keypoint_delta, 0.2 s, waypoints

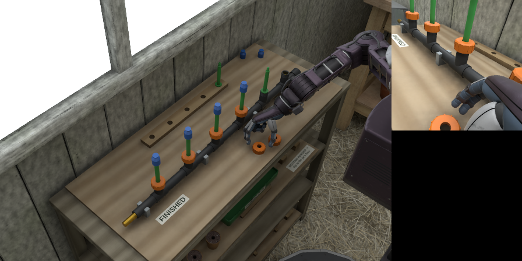R 198 1041 901, -10 86 -49, -98 0 20, 53, tips 13 7 104, 20 73 106, 5 72 105, -8 34 55, -18 33 50. Base. Camera 1960, 0 74 67, 100 -1 0

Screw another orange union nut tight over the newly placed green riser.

R499510493487501504511500499t500506500i500494500m500492500l500500500 B501501500
